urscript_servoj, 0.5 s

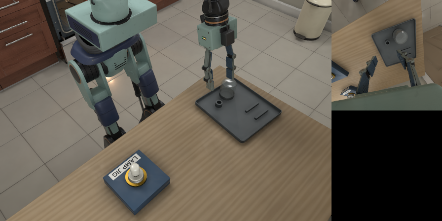R joints -4 20 4 121 -8 26 24, 496 52 138, 24 0 -97, 17 98 4, 70. Torso joints 418. Base. Camera 842 -527 729, -47 46 -75, 71 71 -1
servoj([-0.0660, 0.3521, 0.0731, 2.1045, -0.1317, 0.4539, 0.4222])
rq_move(126)
set_torso([0.418])
set_base([0.000, 0.000, 0.0000])

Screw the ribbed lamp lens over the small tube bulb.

servoj([-0.0302, 0.5371, 0.2807, 1.8880, -0.2169, 0.7222, -0.0378])
